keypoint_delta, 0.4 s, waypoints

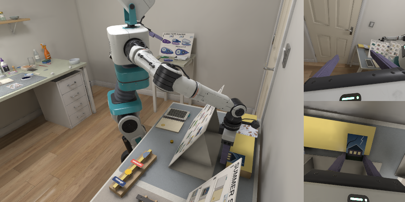R 296 663 642, -3 100 2, -47 0 -88, 67. L 24 288 1524, 73 36 -59, -47 -37 -80, 128. Base. Camera 704, -3 49 87, 100 6 0

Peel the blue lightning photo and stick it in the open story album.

R500490500495500492505500508 L501500500 B500500500
